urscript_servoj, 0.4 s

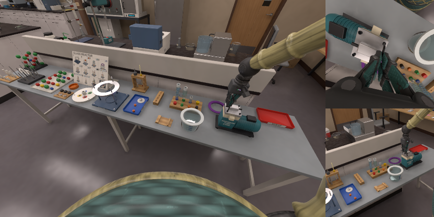R joints 153 28 -1 114 -42 -38 30, 660 -406 209, 6 -2 -100, 20 98 -1, 4. Torso joints 625. Base. Head 0 46. Camera 131 -1 695, 70 0 -72, 0 -100 0
servoj([2.6623, 0.4938, -0.0230, 1.9969, -0.7358, -0.6660, 0.5210])
rq_move(246)
set_torso([0.625])
set_base([0.000, 0.000, 0.0000])
set_head([0.0013, 0.8006])

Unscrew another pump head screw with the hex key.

servoj([2.6476, 0.6815, 0.1470, 2.0211, -0.9412, -0.7966, -0.1056])
rq_move(255)
set_base([0.000, 0.000, 0.0001])
